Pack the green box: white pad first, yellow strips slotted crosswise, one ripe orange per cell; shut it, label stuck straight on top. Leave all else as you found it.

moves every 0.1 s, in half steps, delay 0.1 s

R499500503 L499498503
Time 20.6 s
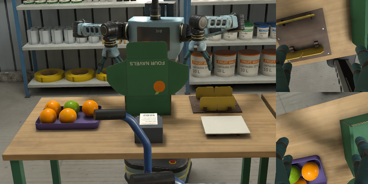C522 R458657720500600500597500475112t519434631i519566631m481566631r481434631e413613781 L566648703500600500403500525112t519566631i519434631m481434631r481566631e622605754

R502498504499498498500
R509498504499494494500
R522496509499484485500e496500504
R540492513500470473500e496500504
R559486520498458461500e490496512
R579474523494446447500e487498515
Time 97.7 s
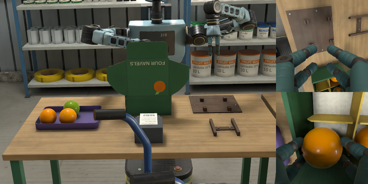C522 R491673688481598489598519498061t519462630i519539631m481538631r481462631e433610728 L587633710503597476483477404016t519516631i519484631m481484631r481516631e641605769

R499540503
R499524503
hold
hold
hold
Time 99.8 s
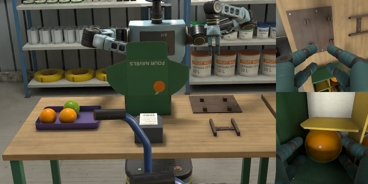C522 R491680688481598489598519498064t519460630i519540631m481540631r481460631e433614727 L587633710503597476483477404016t519516631i519484631m481484631r481516631e641605769

R502466504t500498499
R504434507
R490410512e490460516
R470408515t500501501
R434432520
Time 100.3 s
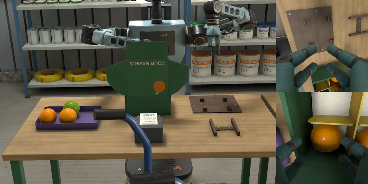C522 R491670689482598488598518498066t519458630i519540631m481540631r481460631e433610728 L587633710503597476483477404016t519516631i519484631m481484631r481516631e641605769

R403460526
R381482530
R368494532e402514576
R367498528502502499500e409518581
R368500523
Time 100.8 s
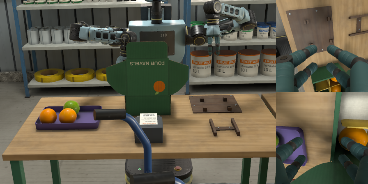C522 R469663694482598488598518498065t519459631i519540631m481540631r481460631e417608739 L587632710503597476483477404016t519516631i519484631m481484631r481516631e641605769

R375502509
R379504491
R386506469
R394508452502500499500
R402510433
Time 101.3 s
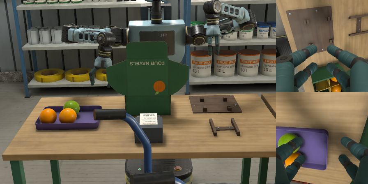C522 R444663693483598489599517498065t519459631i519540631m481540631r481460631e403614755 L587632710503597476483477404016t519516631i519484631m481484631r481516631e641605769

R407510417e508502485
R411512401e522494464
R414512395
R417512392
R420514393
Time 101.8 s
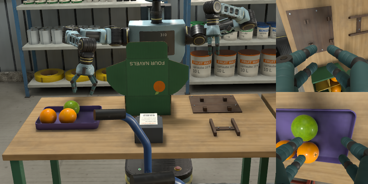C522 R425665674484598491599515498065t519459631i519540631m481540631r481460631e404615751 L587632710503597476483477404016t519516631i519484631m481484631r481516631e641604769

R429524406498500501500
R441534422
R463530452
R481518476
hold
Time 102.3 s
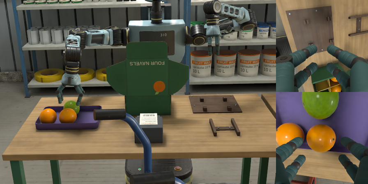C522 R412671657485598491599515498065t519459631i519540631m481540631r481460631e414617739 L587633710503597476483477404016t519516631i519484631m481484631r481516631e641604769

hold
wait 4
R501498502
hold
hold
hold
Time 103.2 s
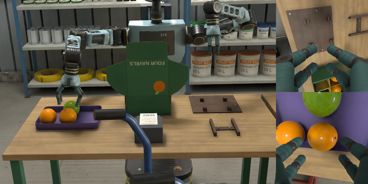C522 R412671656484598490599516498065t519459631i519540631m481540631r481460631e415618738 L587632710503597476483477404016t519516631i519484631m481484631r481516631e641604769

R500520500t500496500i500505500m500505500r500495500
R496542497
R494558496
R491562496
R491554496
R492544497e508514494
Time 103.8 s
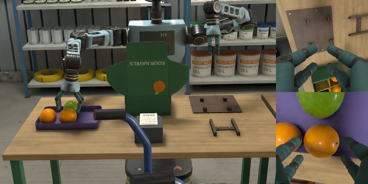C522 R411679655484598490599516498073t519456631i519545631m481544631r481456631e416621737 L587632710503597476483477404016t519516631i519484631m481484631r481516631e641604769

R496528500
hold
hold
R501498502
hold
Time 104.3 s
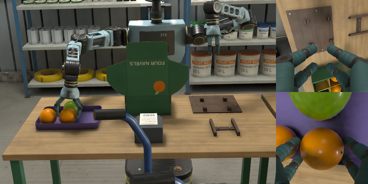C522 R410686654484598490599516498074t519456631i519545631m481544631r481456631e416623736 L587632710503597476483477404016t519516631i519484631m481484631r481516631e641604769

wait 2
Rt500506500i500495500m500496500r500505500
hold
Rt500506500m500496500r500505500
Rt500501500i500499500m500499500r500501500
Rt500506500i500491500m500491500r500508500
Rt500511500i500483499m500483499r500516499
Rt500515498i500477497m500478497r500522497
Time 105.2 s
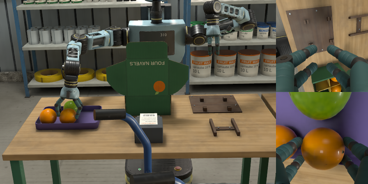C522 R410685654484598490599516498067t519459631i519543631m481542631r481459631e416623736 L587632710503597476483477404016t519516631i519484631m481484631r481516631e641604769

hold
hold
Rt499512499r500519497
Rm500480497
hold
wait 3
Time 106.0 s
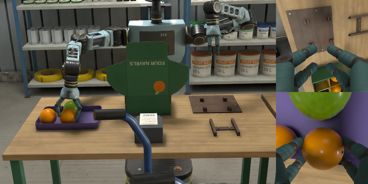C522 R410686654484598490599516498062t519462631i519540631m481539631r481463631e416623736 L587632710503597476483477404016t519516631i519484631m481484631r481516631e641604769

R502494504
hold
hold
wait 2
R499476503
R500448504
